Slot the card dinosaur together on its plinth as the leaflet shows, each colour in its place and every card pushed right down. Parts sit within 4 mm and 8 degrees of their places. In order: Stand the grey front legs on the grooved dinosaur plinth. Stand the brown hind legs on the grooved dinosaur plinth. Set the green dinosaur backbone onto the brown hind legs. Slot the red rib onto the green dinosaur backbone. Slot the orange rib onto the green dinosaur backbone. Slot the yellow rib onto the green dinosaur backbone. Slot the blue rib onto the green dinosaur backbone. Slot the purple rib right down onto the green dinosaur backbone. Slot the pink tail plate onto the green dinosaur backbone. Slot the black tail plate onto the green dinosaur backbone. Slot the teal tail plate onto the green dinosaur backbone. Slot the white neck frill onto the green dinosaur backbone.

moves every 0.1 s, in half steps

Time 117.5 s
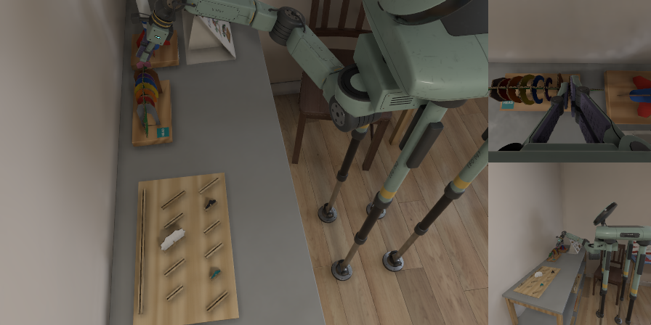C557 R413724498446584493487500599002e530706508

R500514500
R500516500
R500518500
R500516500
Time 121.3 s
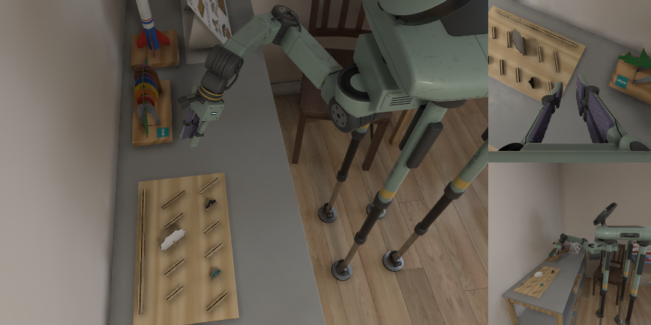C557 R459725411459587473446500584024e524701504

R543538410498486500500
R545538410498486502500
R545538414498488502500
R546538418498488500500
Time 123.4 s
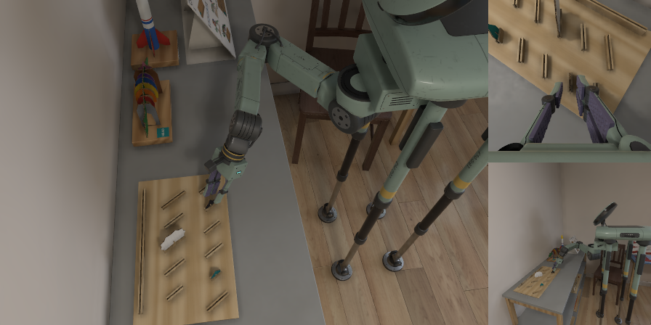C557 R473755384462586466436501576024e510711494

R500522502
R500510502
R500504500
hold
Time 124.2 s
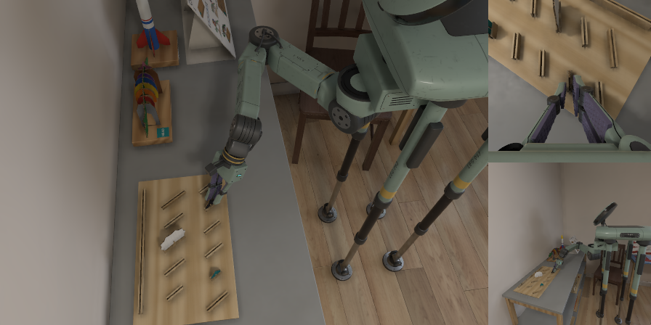C557 R473758385462586466436501576007e510713494

hold
hold
hold
hold
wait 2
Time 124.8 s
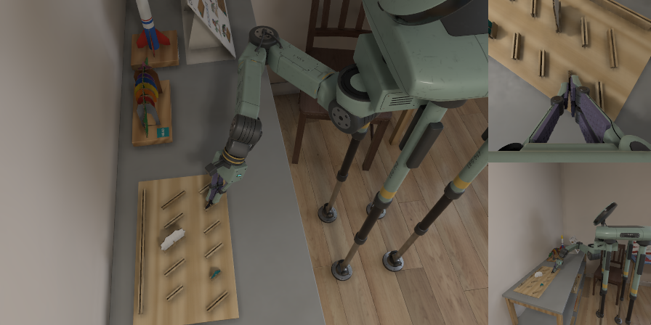C557 R473758385462586466436501576002e510713494

R500486500
R500470500
R500464500
R500466500
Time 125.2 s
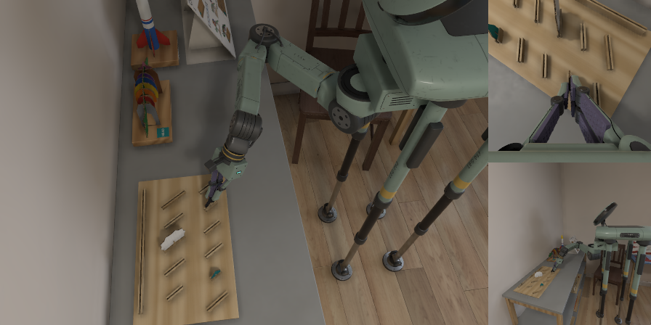C557 R473753385462586467436501577002e510710494

R500480498
hold
hold
hold
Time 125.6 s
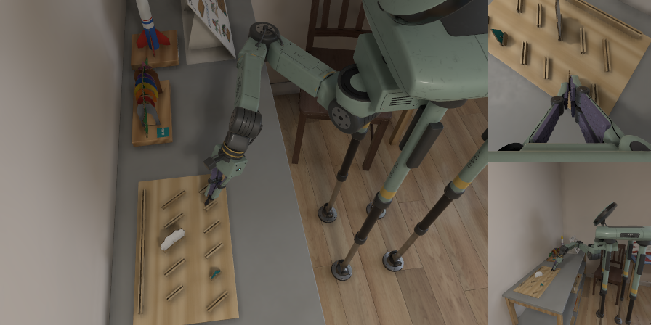C557 R473750384462586466436501577002e510708494

R500486500
R498474504
R493470517
R485470533500502500500
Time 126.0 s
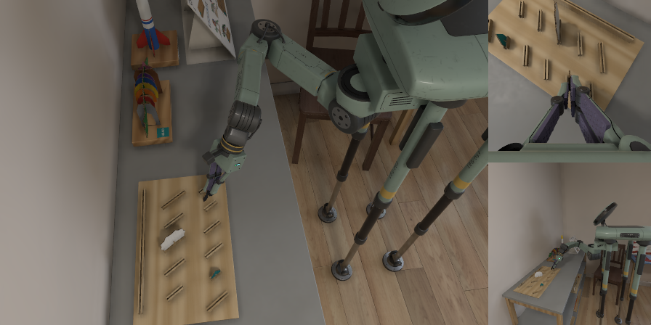C557 R472745387462586467436501577002e511707495

R473464560
R464458579500502500500e551508542
R459456588500504500500
R459454592
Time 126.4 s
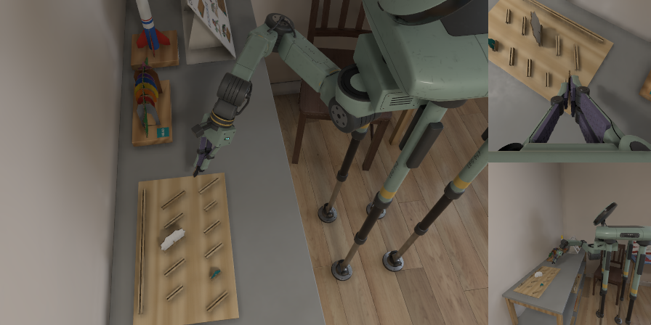C557 R465736404461586467437501578002e521707503

R459452594502506500500
R461452589502508500500
R459448590502514500500
R459446590500518500500
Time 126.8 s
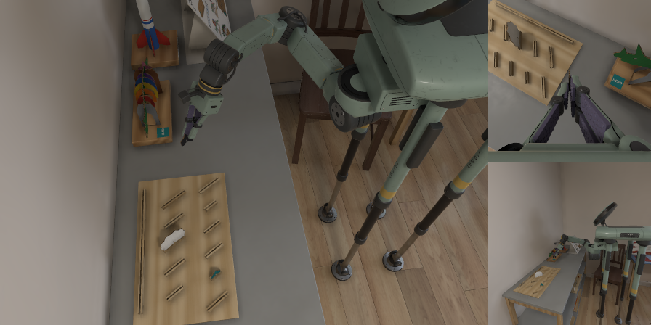C557 R456725423459586471444501583002e531706509

R459450590500526500500
R457458592500532500500
R453472592502532500500
R449480594502528500500
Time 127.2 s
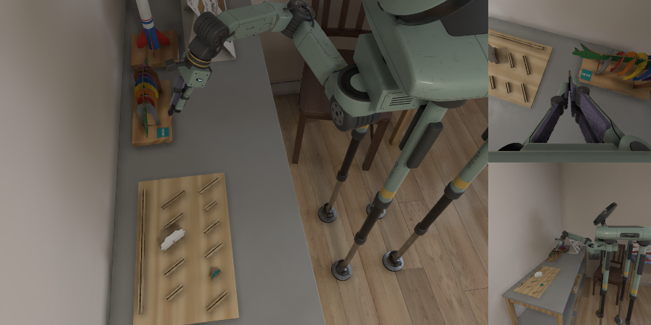C557 R447717443454587480463501593002e536701511

R448486598500524500500
R447490596500520502500
R448492598500518502500
R448492598502514502500
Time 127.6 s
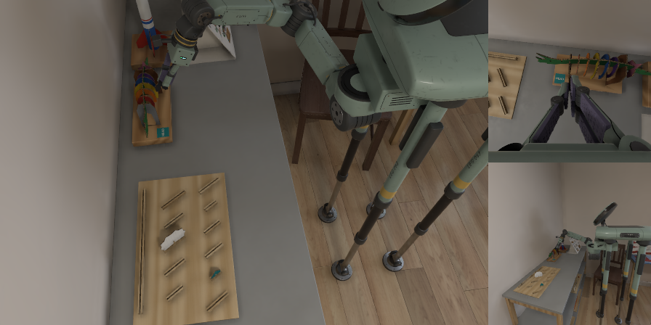C557 R436715464452586486476502597002e538700511

R448492598502512502500
R448492598502512502500
R448494598500512502500
R449494596500512502500
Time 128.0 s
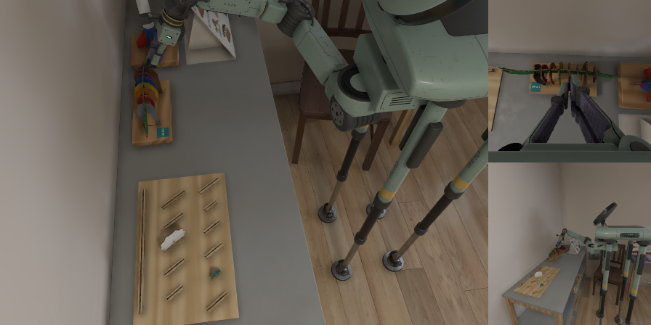C557 R425713485451586490484502599002e536699510

R449496596502510502500
R451498590502508502500
R461502569502506502500
R474506546502506502500
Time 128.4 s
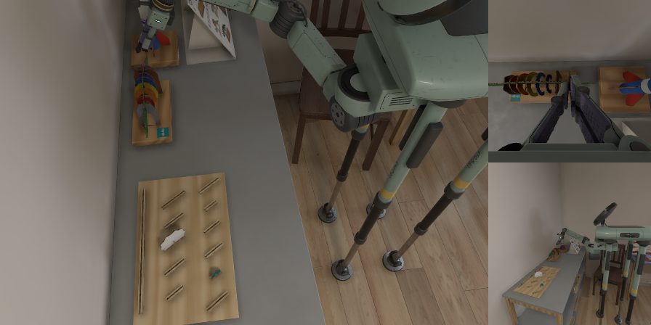C557 R416713502450586493489502599002e530697507

R486512523
R494518506
R500516500500500500500
R500510500
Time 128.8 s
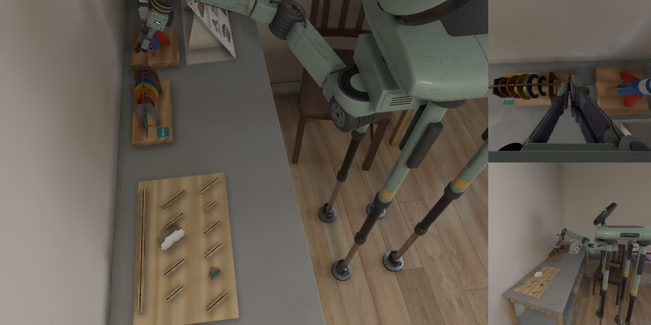C557 R415716504449586494490501600002e530699507

hold
R500502498
hold
hold
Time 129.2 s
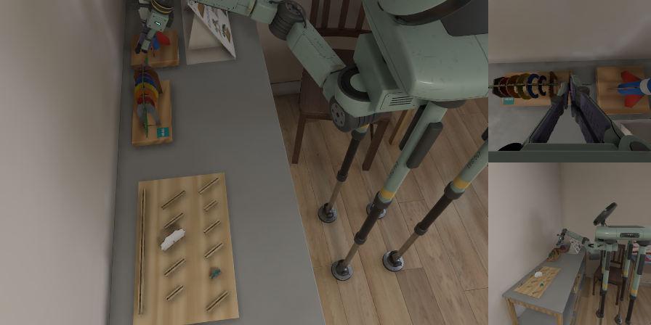C557 R415716504449586494490501600002e530699507

R500514500
R500530498e504524506
R500540498e507530507
R500538500
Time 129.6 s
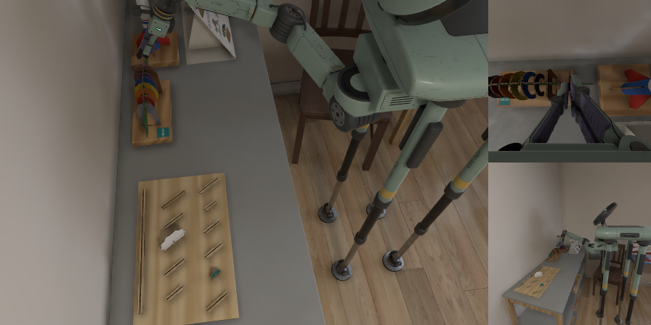C557 R415723504450586494490501600002e530703508

R500530500
R500522500
R500516500
R500514500
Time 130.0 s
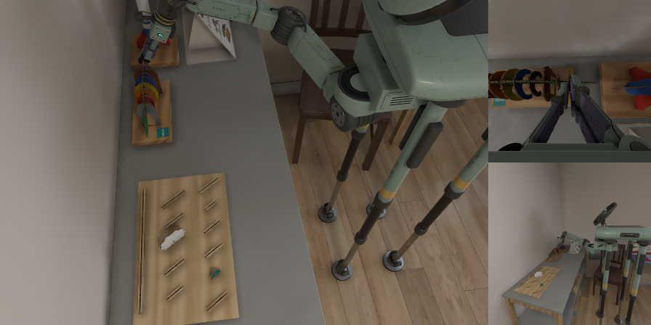C557 R415727504450586494490501600002e531706509

R500512500
R500512500
R500512500
R500512500
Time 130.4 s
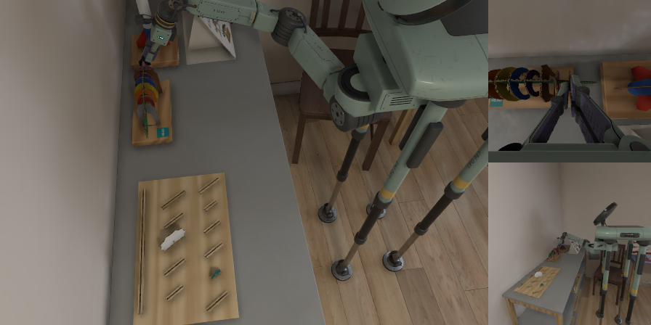C557 R415730504449586494490501600002e532707509

R500514500
R500516500
R500516500
R502516500
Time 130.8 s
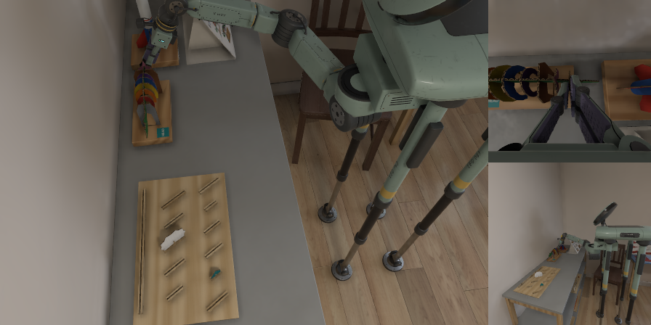C557 R415733504450586494490501600002e532709509

hold
R500502500
hold
hold
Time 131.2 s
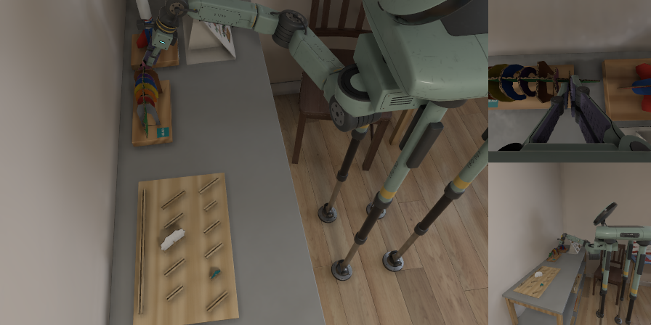C557 R415734504450586494490501600002e532710510

hold
R500500500500500500510
R500500500500500500504
hold
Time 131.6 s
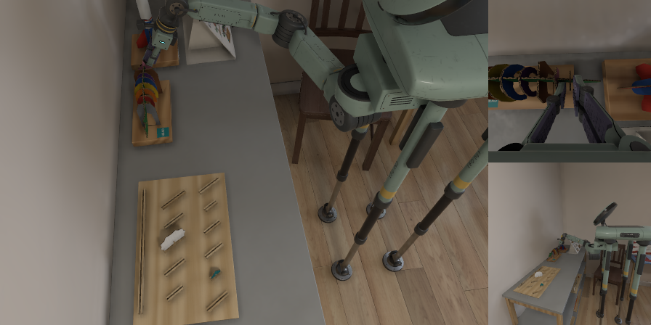C557 R415734504450586494490501600011e532709510

hold
hold
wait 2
R500490500
R500478500
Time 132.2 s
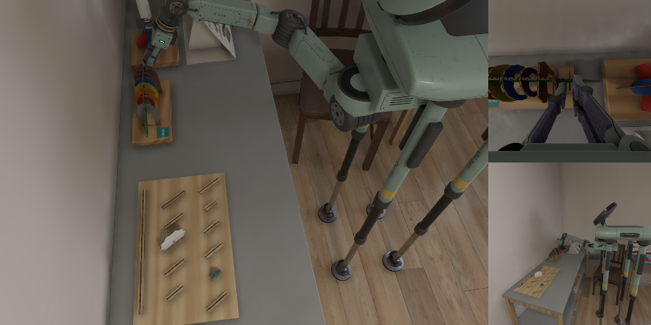C557 R415733504449586494490501600010e532709509

R500462500
R500448500
R500438500
R500436496500500500514
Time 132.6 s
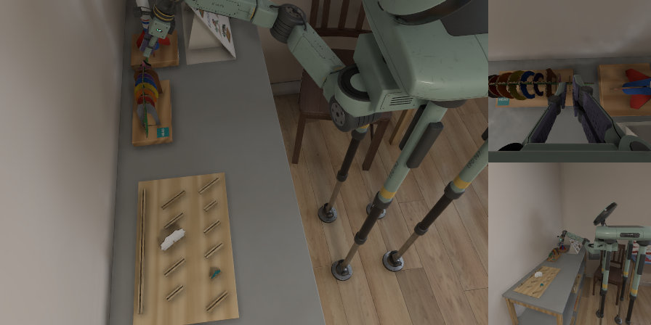C557 R415721504450586494490501600010e531703508

R507458483
R513482465
R523498440500498500500
R529500415
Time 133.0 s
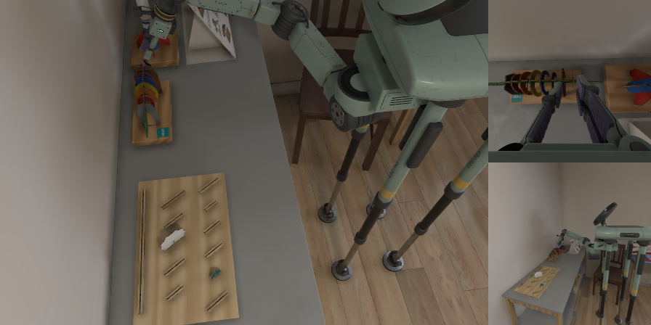C557 R419717494449586494489501599024e532700508

R534504401
R538506399500498500500e508506505
R538508397
R538508397498498498500
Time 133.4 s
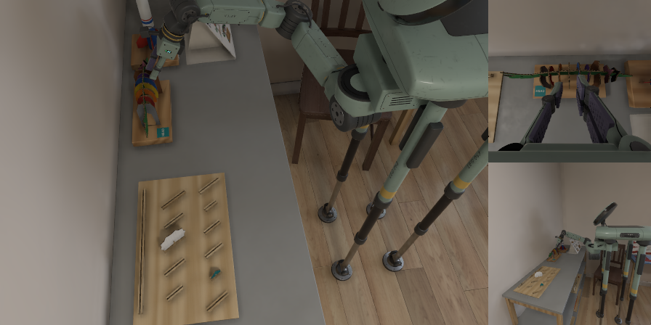C557 R427718472449586494489501599024e535701510

R536508397498496498500
R536508395
R536510395500496498500
R534510397500496498500
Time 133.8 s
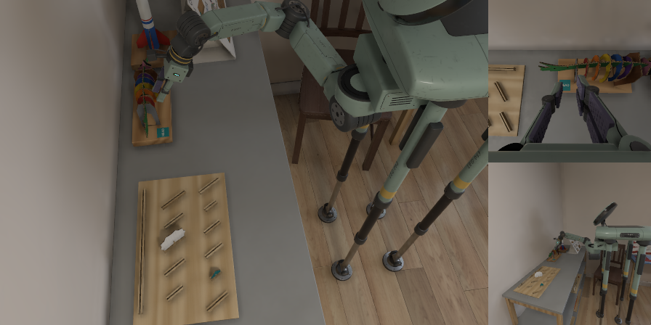C557 R434720450450586492486501599024e532699508

R536508395498494500500
R534508397498494500500
R534508397500494500500
R534510395500490498500
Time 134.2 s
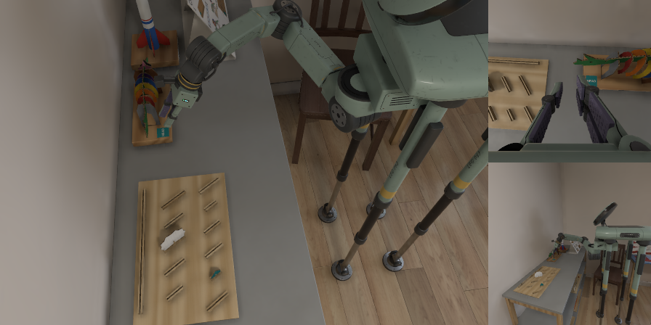C557 R442722428450586490482501598024e526695504

R532510397500484498500e455496469
R532510397498480500500
R536512395498474500500
R540514397500470500500
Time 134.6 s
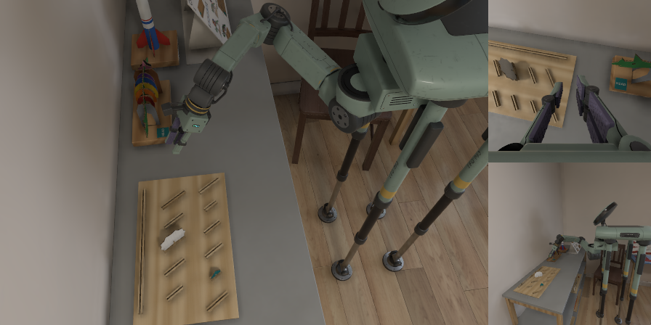C557 R449725406452586482467501594024e516694497

R542514396500472500500
R542514398498476500500
R540514400498480500500
R542514402498484500500
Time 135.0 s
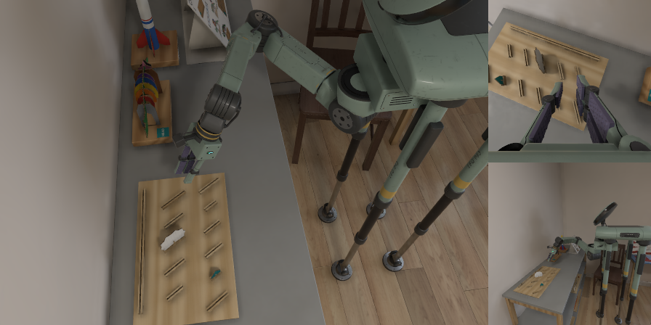C557 R458728384456586474451501587024e507693487

R544514400498486500500
R542514400498488500500
R542514400500488500500
R542516402500488500500e457496419
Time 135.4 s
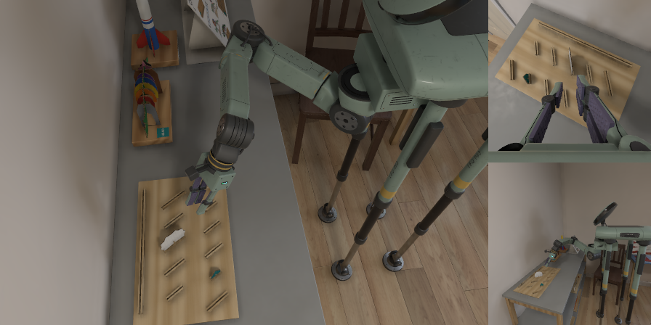C557 R467731362458586470444501583024e497690472

R542516400498490502500
R540516402498492502500
R541516404498492500500
R539518409498492500500
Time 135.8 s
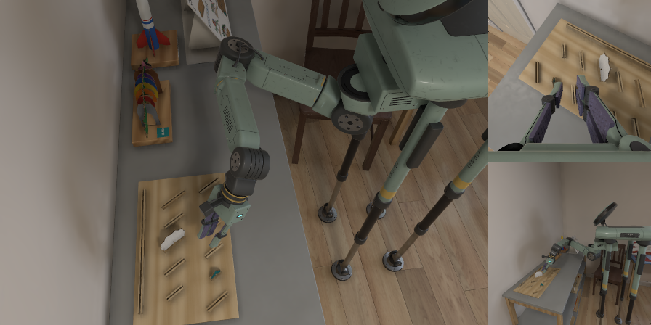C557 R475735341460585467439502579024e489689453

R530516427498492500500
R520516454
R510516477
R503518492
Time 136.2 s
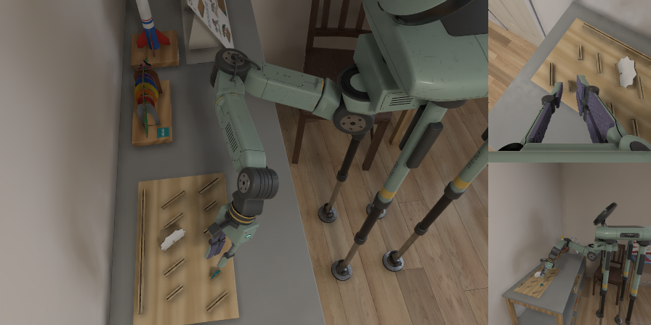C557 R479738332460585466437502577024e486689442

R500514500
R500510502
hold
hold
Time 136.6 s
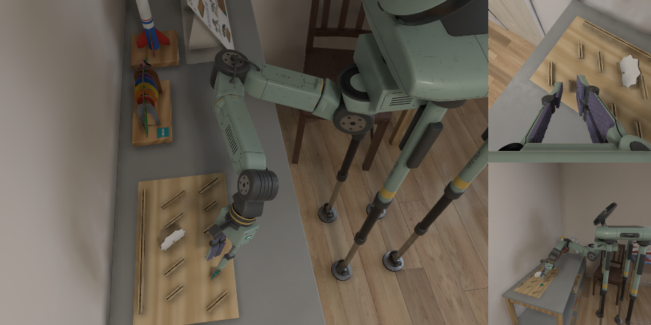C557 R479740332460585465437502577024e486691442

hold
R500512500
R500526500
R500546500
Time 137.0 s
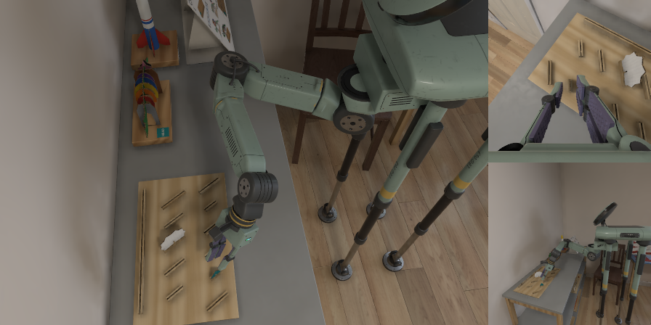C557 R479744332460585465437502577024e486692442

R500560500
R500564500
R500552500
R500538500
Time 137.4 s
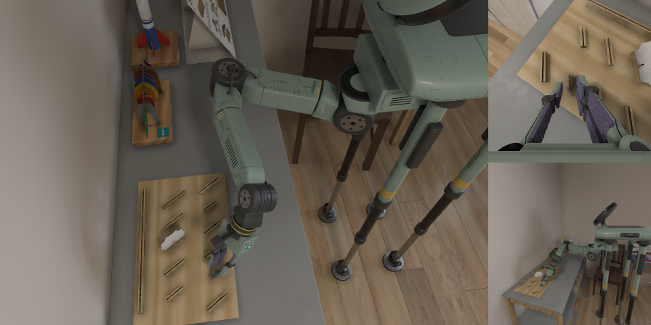C557 R479756332460585465437502577024e485698442

R500524500
hold
hold
R500500500
R500500500500500500476
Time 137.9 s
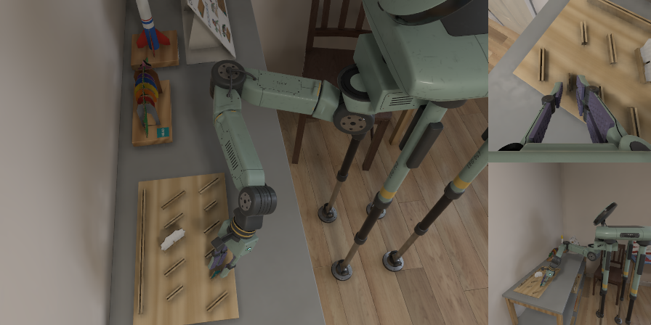C557 R479758332460585465437502577024e484699442

hold
hold
hold
hold
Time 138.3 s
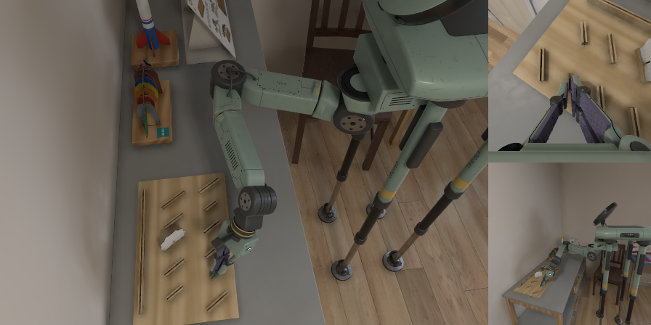C557 R479758332460585465437502577003e484699442

hold
hold
hold
hold
hold
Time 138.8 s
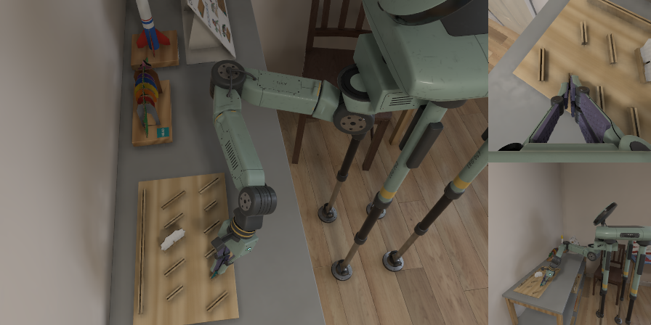C557 R479758332460585465437502577002e484699442

R500486500
R500472500
R500464500
R500466500
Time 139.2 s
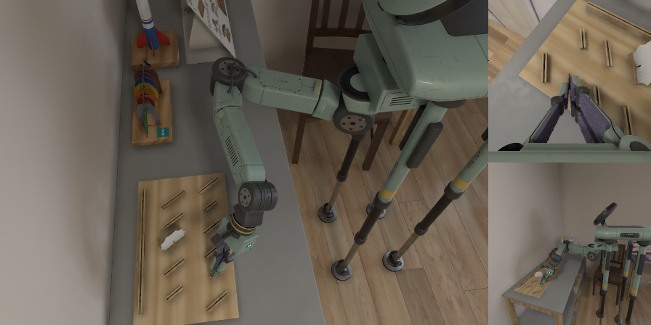C557 R479752332460585465436502577002e485697442

R500480500
hold
hold
hold
R500486500
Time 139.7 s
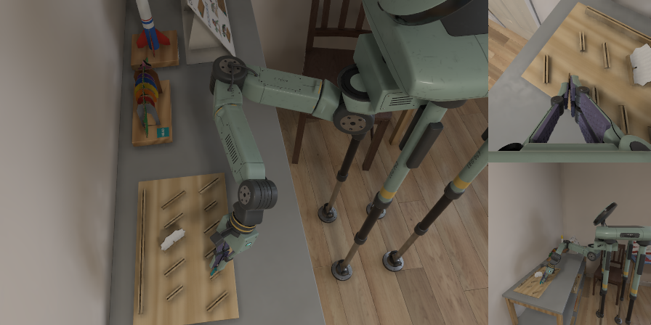C557 R479751332460585465437502577002e485696442

R498472504
R493470519
R485478537
R475478564502500500500
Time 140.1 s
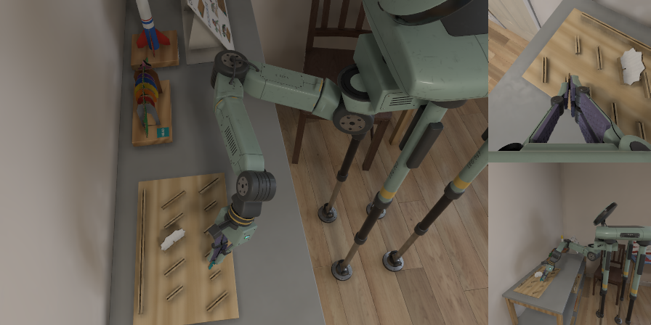C557 R478745336460585465437502577002e486693447

R467474589
R464474599502502498500
R462474601
R460474603502502498500
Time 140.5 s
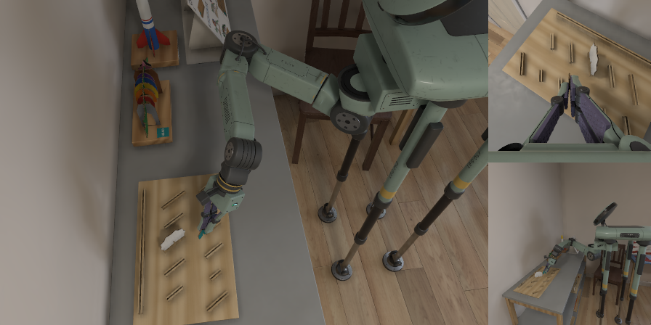C557 R471740354460585466437502578002e493693468

R462474603502502498500
R462474605502504498500
R462474603502504498500
R462472603502504498500
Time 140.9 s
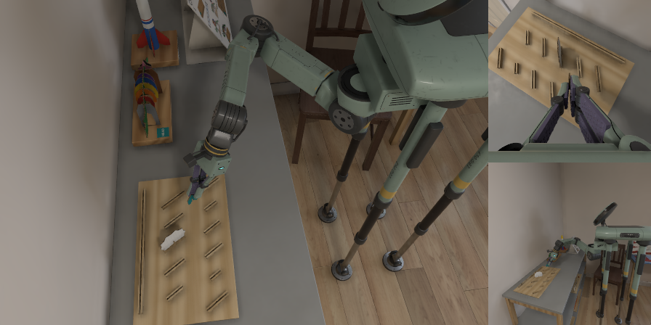C557 R462734379461586468439502579002e505695486

R462472603502506498500
R462472603502508498500
R462470603502508498500
R462468603502510498500e545508539
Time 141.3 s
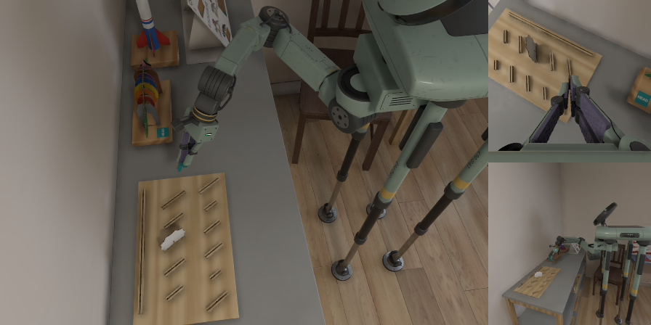C557 R454727401461587470443502582002e517697498

R464466603502512498500e543502533
R464464603504518500500e540492527
R466464601504526500500
R464468601502532500500
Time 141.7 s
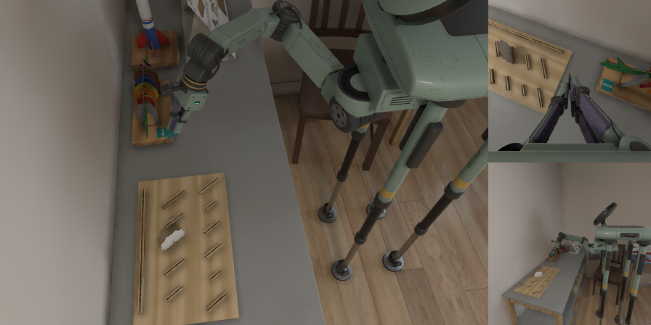C557 R447720424458588477454502589002e526697504

R462474605500534502500
R460482607498528502500
R460488607500522502500
R458492606500518504500
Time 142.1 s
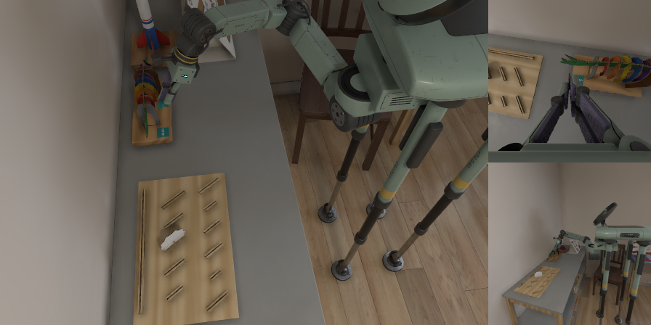C557 R439715446454587485473502596002e533695508

R458494606500514504500
R458494608500512504500
R458494608500512502500
R458494606500510502500
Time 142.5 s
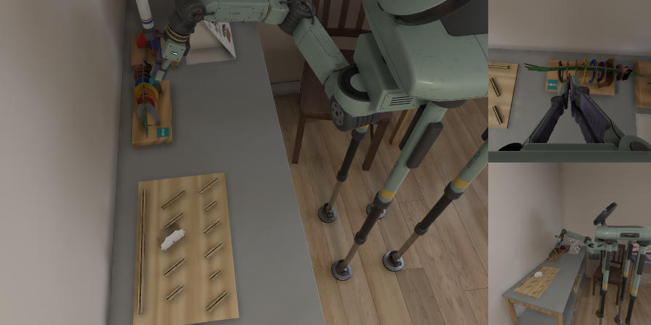C557 R430714469451586489482502598002e536697510

R456494606500508504500
R456496606502508504500
R458496604502508504500
R460496602502506504500
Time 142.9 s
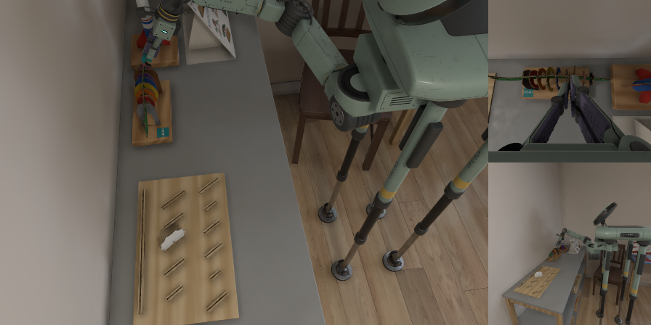C557 R421713492449586492488502599002e534697509

R462498599500506502500
R470502577
R478506552502504502500
R488512523
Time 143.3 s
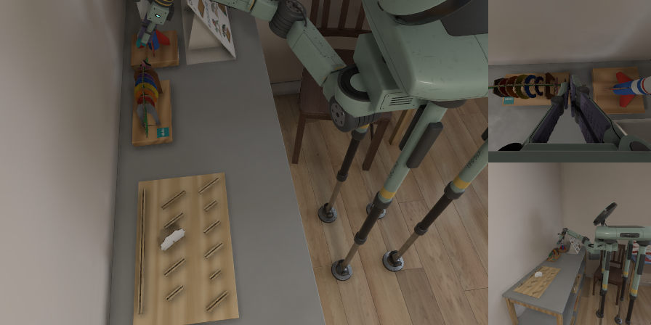C557 R415713509448585493491502600002e530697507

R495516508
R500514500
R500510498
hold
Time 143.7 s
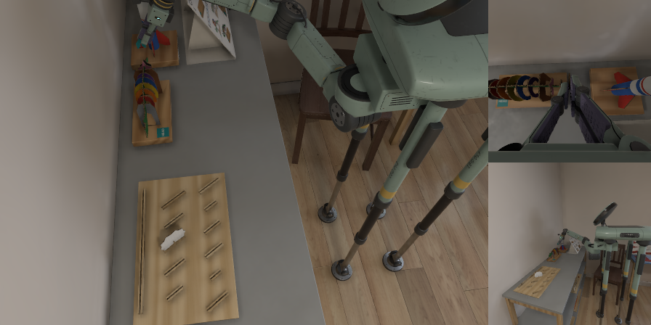C557 R414716510448585494491501600002e530699507

hold
hold
R502516500
R500534500
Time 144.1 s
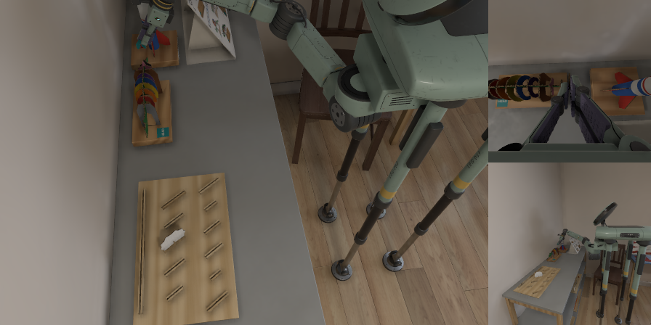C557 R414717510448585494491501600002e530699507

R500548500
R500550500
R500540500
R500528500
